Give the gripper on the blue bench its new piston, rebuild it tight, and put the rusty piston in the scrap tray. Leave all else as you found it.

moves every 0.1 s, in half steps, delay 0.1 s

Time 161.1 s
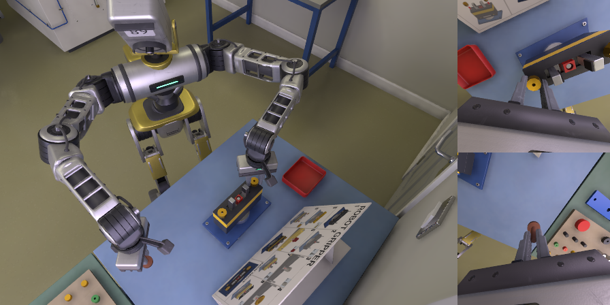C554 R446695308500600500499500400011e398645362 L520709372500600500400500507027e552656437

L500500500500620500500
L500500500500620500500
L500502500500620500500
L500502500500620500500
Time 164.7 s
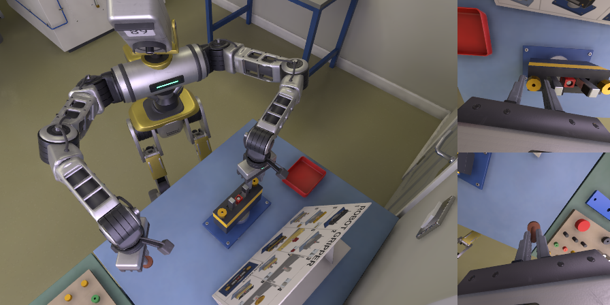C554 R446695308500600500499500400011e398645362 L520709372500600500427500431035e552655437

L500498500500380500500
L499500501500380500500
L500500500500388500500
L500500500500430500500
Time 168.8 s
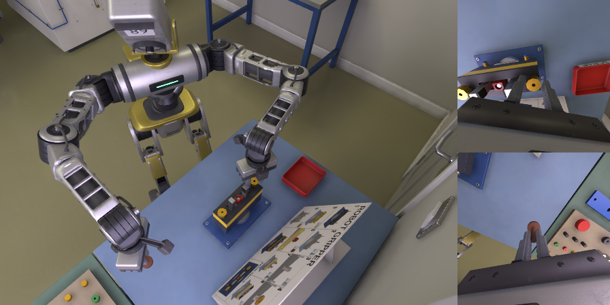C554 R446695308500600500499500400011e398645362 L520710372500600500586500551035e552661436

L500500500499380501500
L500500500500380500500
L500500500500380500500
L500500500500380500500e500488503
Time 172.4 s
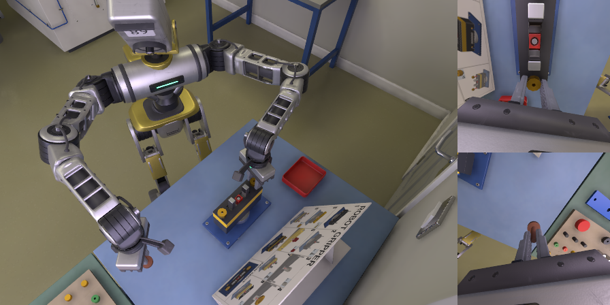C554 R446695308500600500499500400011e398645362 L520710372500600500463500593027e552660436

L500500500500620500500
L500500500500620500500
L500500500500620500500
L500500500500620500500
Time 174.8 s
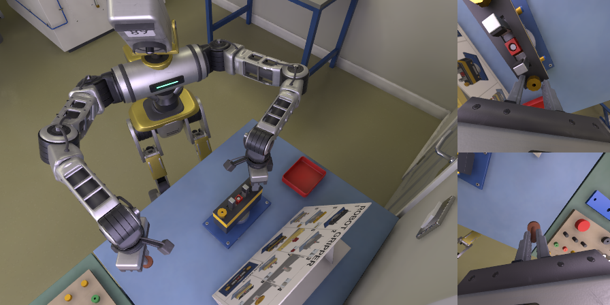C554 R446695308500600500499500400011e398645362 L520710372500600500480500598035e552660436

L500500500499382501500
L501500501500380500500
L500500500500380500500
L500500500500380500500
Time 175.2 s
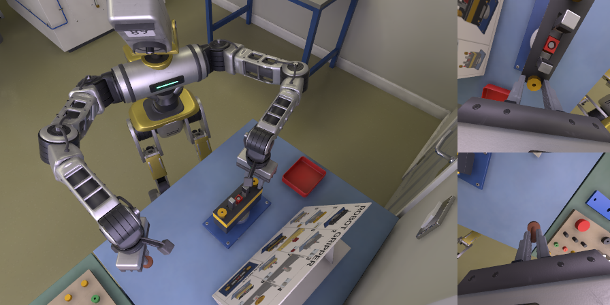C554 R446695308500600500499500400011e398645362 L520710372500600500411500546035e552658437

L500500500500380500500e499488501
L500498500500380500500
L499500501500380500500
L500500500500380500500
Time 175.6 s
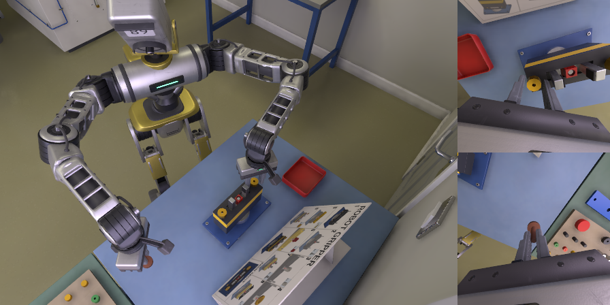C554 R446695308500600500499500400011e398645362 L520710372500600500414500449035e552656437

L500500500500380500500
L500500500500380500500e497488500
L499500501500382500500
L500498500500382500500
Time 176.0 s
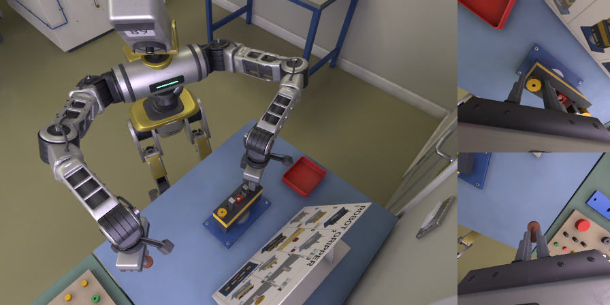C554 R446695308500600500499500400011e398645362 L520710372500600500486500401035e551654437

L500500500500380500500
L500500500500380500500e497484503
L500500500500388500500
L500498500500430500500
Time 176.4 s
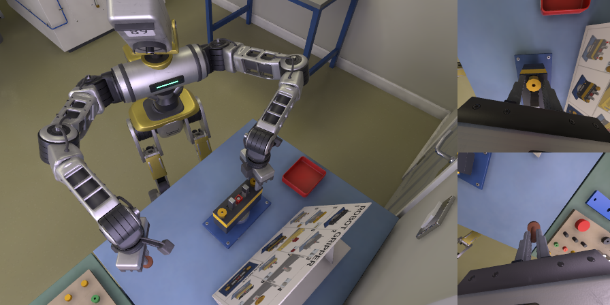C554 R446695308500600500499500400011e398645362 L520710372500600500559500419035e551652437

L500500500500474500500
hold
hold
L500500500500544500479
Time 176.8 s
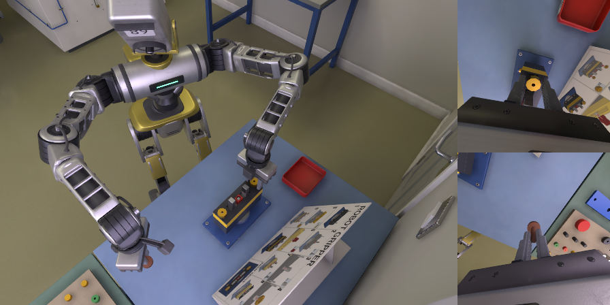C554 R446695308500600500499500400011e398645362 L520710372500600500575500434035e551651437

L500500500500588500500
L501500501500604500500
L501500501500604500500
L501500501500604500500
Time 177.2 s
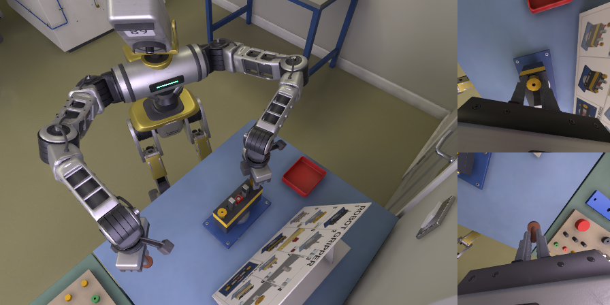C554 R446695308500600500499500400011e398645362 L520710372500600500523500403027e551652437

L501500501500604500500
L501500501500606500500
L500500500500606500500
L501500499500604500500e500502500
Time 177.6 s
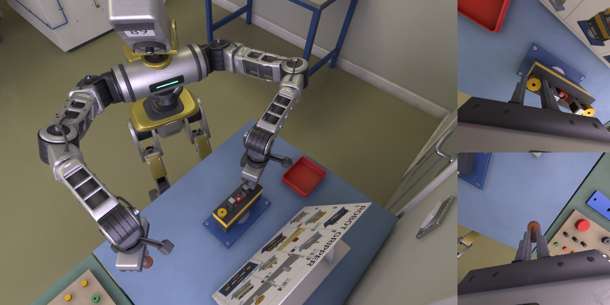C554 R446695308500600500499500400011e398645362 L520710372500600500440500420027e552655437

L501500499500604500500
L501500499500604500500
L500500500500604500500
L500500500500604500500
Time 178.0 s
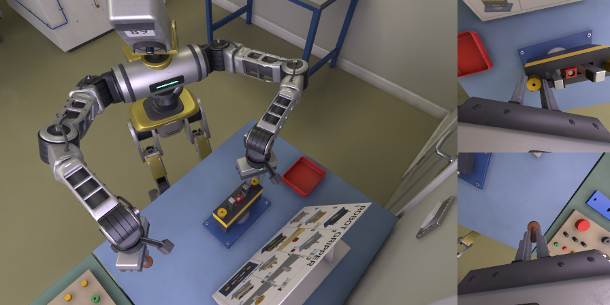C554 R446695308500600500499500400011e398645362 L520710372500600500401500486027e552657437

L500500500500606500500
L500500500500606500500
L500500500500604500500
L500500500500604500500e500500500
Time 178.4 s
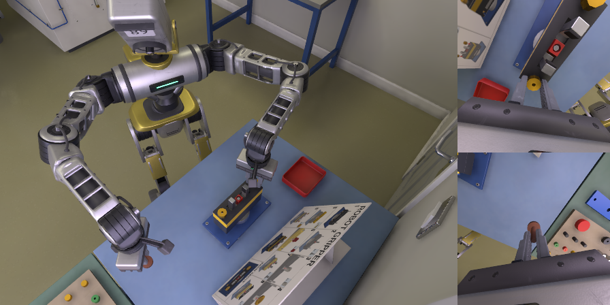C554 R446695308500600500499500400011e398645362 L520710372500600500420500560027e552659436

L500500500500602500500
L500500500500590500500
L500500500500576500500
L500500500500570500500
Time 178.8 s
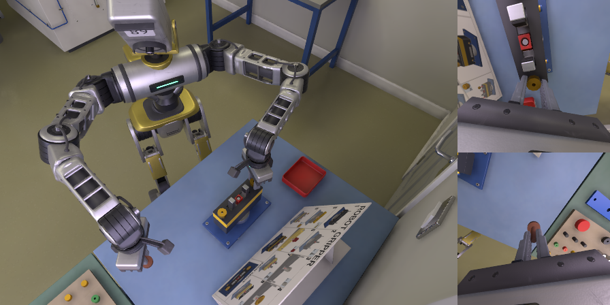C554 R446695308500600500499500400011e398645362 L520710372500600500468500595027e552659436

L500500500500570500500
L500500500500570500500
L500500500500568500500
L500500500500568500500
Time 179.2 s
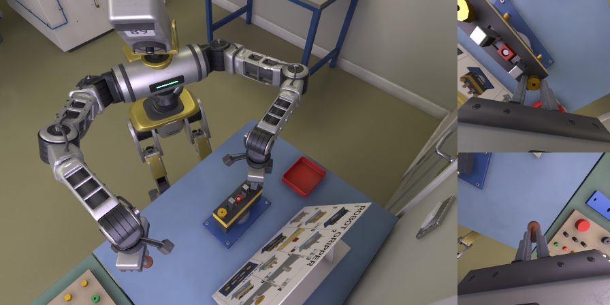C554 R446695308500600500499500400011e398645362 L520710372500600500519500598026e552660436

L500500500500566500500
L499500501500552500500
L500500500500482500500
hold
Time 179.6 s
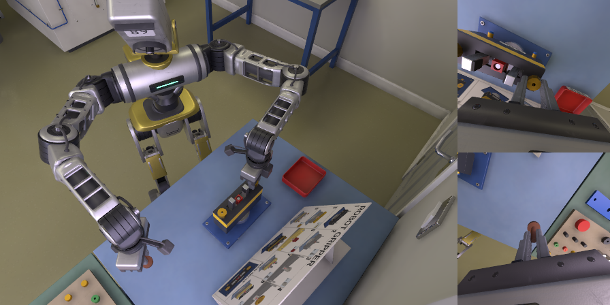C554 R446695308500600500499500400011e398645362 L520710372500600500546500589026e552661436

hold
hold
hold
R507474505500498500500 L500500500500496500510
R522450513500496500500 L500498500500498500509
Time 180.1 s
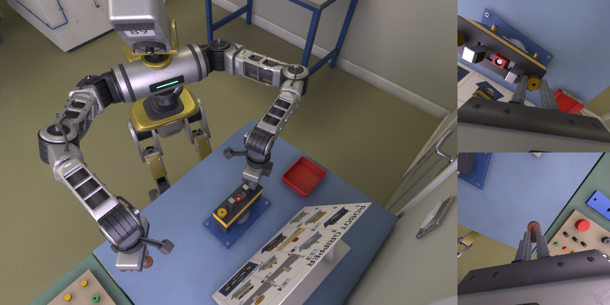C554 R446695308500600500499500400011e398645362 L520710372500600500540500591026e552661436

R553452530500496500500
R582472545500494500500 L500494500
R597490553500494500500 L500464500
R600498556500494500500 L501430501500498500500
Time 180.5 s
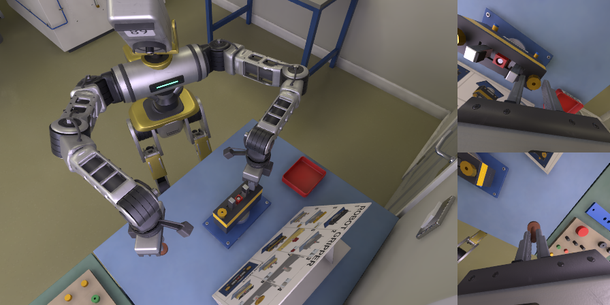C554 R459686316500600500503500400011e405642364 L520709372500600500540500592035e552660436

R598500557500494500500 L508408512500490500500
R599500554500496500500 L518406527500482500540
R599500554500496500500 L537424550500480500540e522462550
R596498554500494500500 L554450573500478500540e535464576
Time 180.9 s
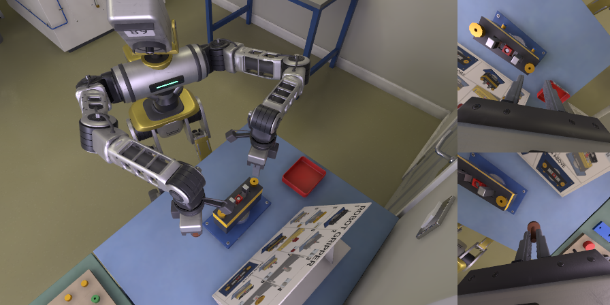C554 R484686329499600500507500400011e426643371 L524688377500600500530500595071e554651441

R579498545 L563476586500480500539e543482590
R558500532500498500500 L564492590500482500500e542504593
R529500515499498499500 L565500592503482500500e538516597
R510500505 L567500591503482500500e530520594
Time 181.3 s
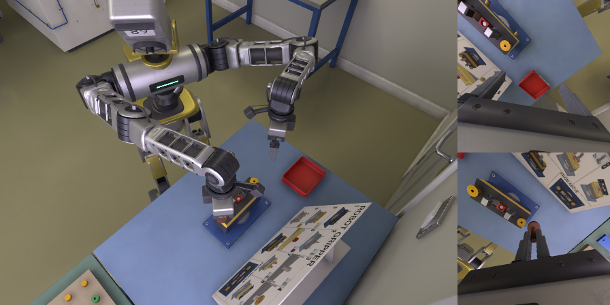C554 R497687337499600500510500400011e441647379 L539685397500600500515500599110e563650462

L567500591500482500500e522522595
L567500591500484500500
L565502592501484499500
L562500589501484499500
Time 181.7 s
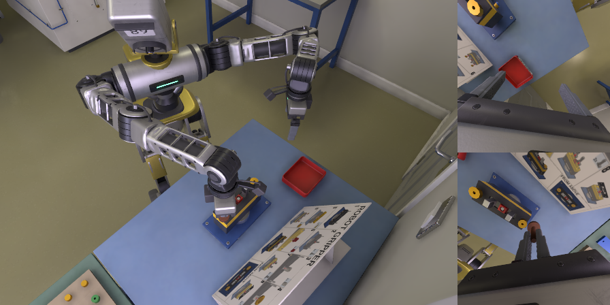C554 R497686336500600500510500400011e441647379 L551685414500600499504501600110e566654478

L552498571500486500500
L538500552501490501500
L520500525503494500500
L507500507
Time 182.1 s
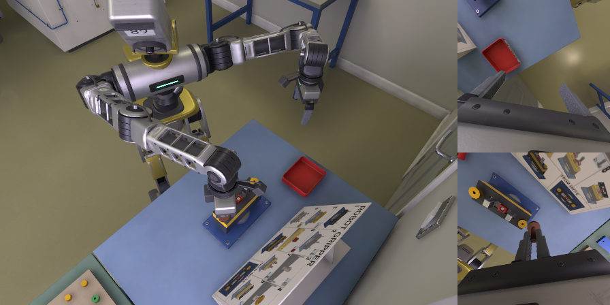C554 R497686336500600500510500400011e441647379 L561685428500600500495500600110e566660493

hold
hold
B500500501
B500500507
B500500518
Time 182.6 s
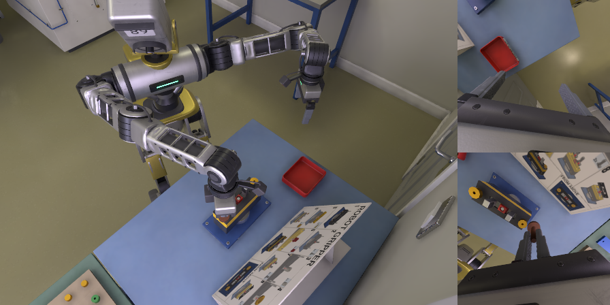C554 R498686337500600500510500401011e441647379 L562685429500600500494500600110e565660495

B501500531
L501500501 B501500544
R503500500 L501500501 B501500555
L501500504 B501500563
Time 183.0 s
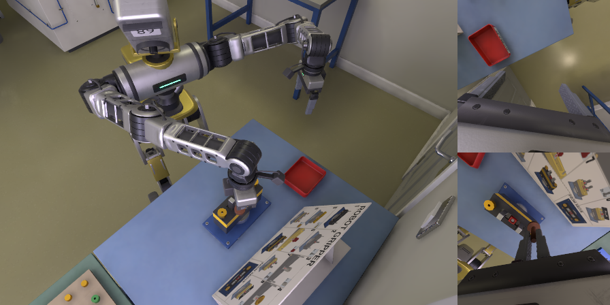C554 R514686345500600500523500403011e453647381 L566685445500600500481500598110e561660510

R503498503 B501500569
B501500574
B501500576
B502500575
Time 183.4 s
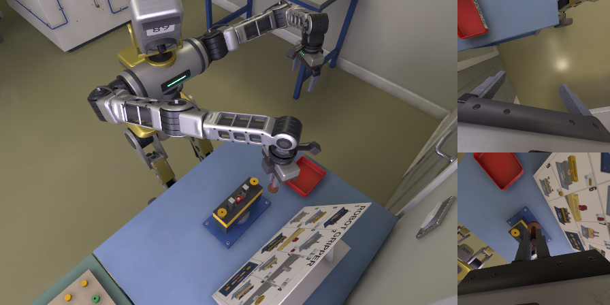C554 R539686364500600500543500410011e472648387 L568685473500600500460500592110e549660536

R500500500 B502500572
B501500567
B501500560
B501500550
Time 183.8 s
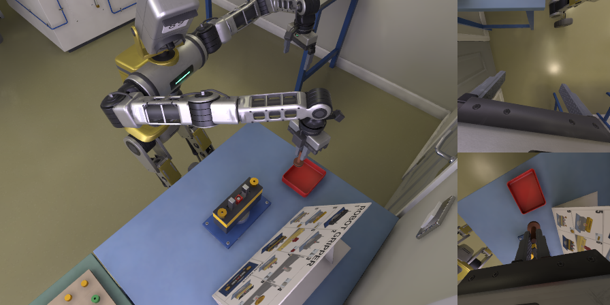C554 R557687384500600500559500419011e485648392 L565685496500600500444500583110e537660553

R499498499 B501500539
L500500497 B500500527
R497498497 B500500514
L500500497
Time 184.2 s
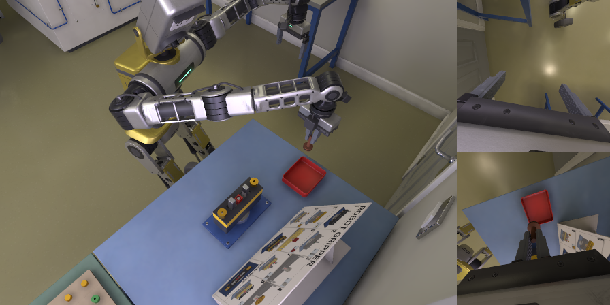C554 R565686398500600499568499426011e494647398 L561685510500600500436500576110e525660565

hold
hold
R500500500
hold
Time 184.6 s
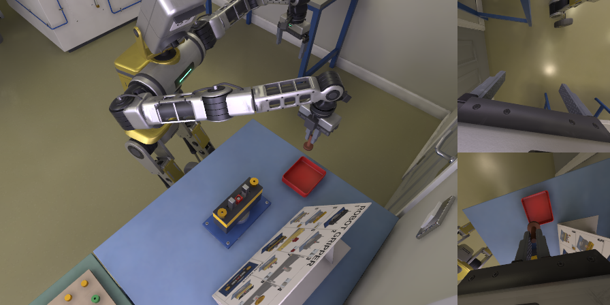C554 R565686397500600500567500426011e494647397 L561685509500600500436500577110e525660564

hold
hold
R492514494
R485534489
R488558492
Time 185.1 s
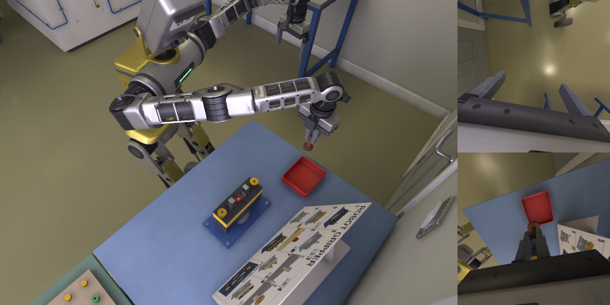C554 R564689396500600499568499426011e492646390 L561685510500600500436500577110e525660564

R496576498
R500586500
R500582500
R500564500
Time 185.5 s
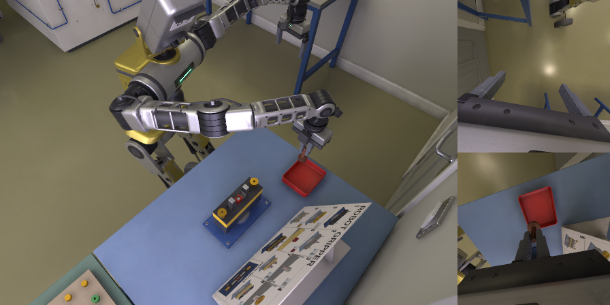C554 R563703395500600499568500426011e491650385 L561685509500600500436500577110e525660564

R500544500
R500522500
hold
hold
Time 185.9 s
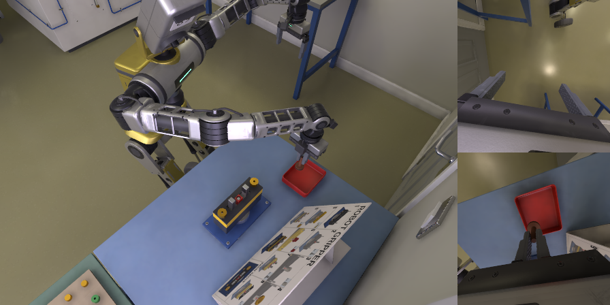C554 R563714395500600500568500426011e492655383 L561685509500600500436500577110e525660564

R500520497
R500544497
R500558497
R501554499
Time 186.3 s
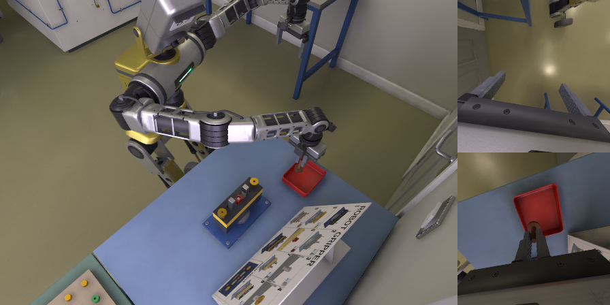C554 R563719395500600500568500426011e492657382 L561685509500600500436500577110e525660564

R500538500
R500522500
R500514500
R500514500
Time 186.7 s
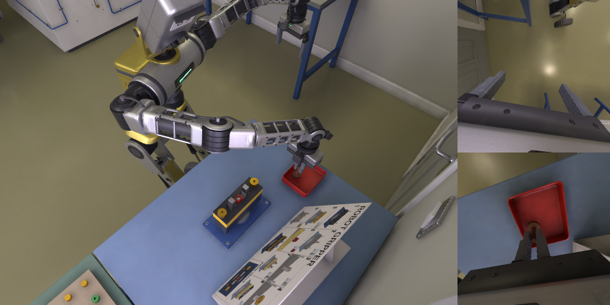C554 R563727395500600500568500426011e492662382 L561685509500600500436500577110e525660564

R500508500
hold
R500500500
hold
R500500500500500500519
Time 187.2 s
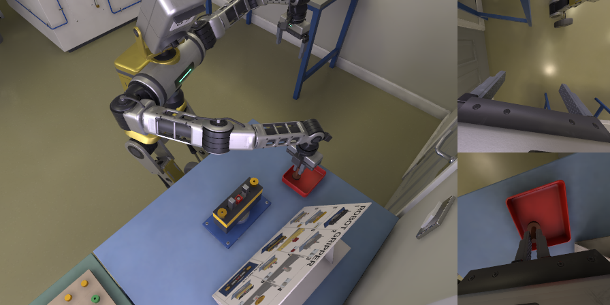C554 R563729395500600500568500426011e493663382 L561685509500600500436500577110e525660564

hold
hold
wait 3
R500494500
R500476500
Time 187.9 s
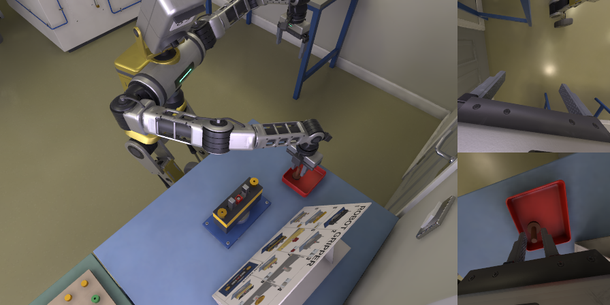C554 R563729395500600500568500426030e493663382 L561685509500600500436500577110e525660564

R499452501500500500540
R496432504500500500540
R488422511501500501540
R471424528501500501540
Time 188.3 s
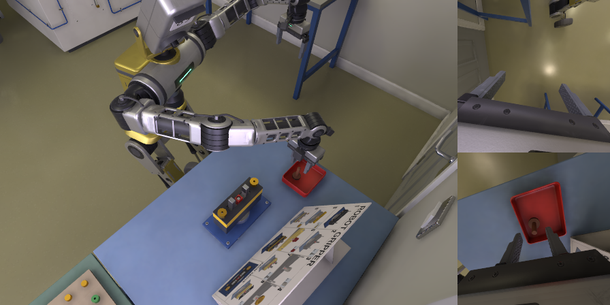C554 R562718396500600500568500426072e491655381 L561685509500600500436500577110e525660564

R455432543500500500538e473438478
R444438552
R444444552
R453454544
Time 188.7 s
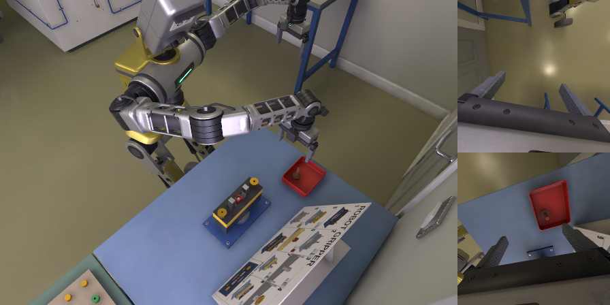C554 R554705403501600500568499426110e486645378 L561685509500600500436500577110e525660564

R467468532
R483484517
hold
hold
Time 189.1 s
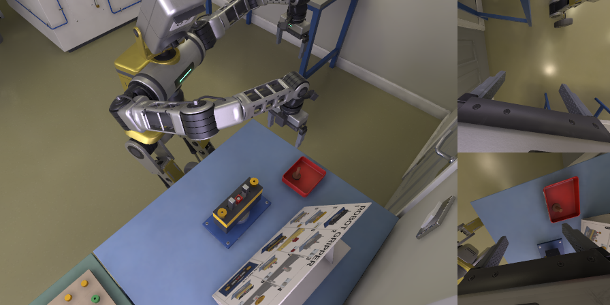C554 R546697410501600500567499426110e483639376 L561685509500600500436500577110e525660564

hold
hold
hold
hold
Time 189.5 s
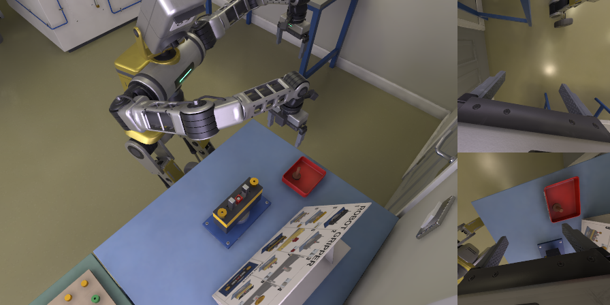C554 R546697411500600500568500426110e483639376 L561685509500600500436500577110e525660564

hold
hold
hold
hold
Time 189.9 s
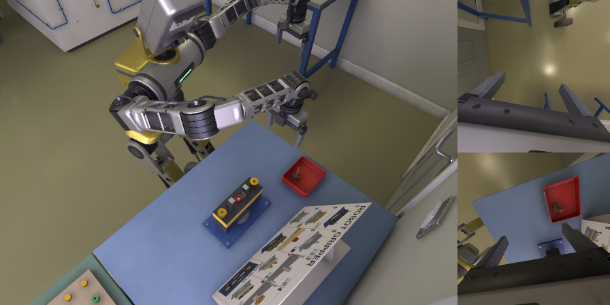C554 R546697411500600500568500426110e483639376 L561685509500600500436500577110e525660564

done
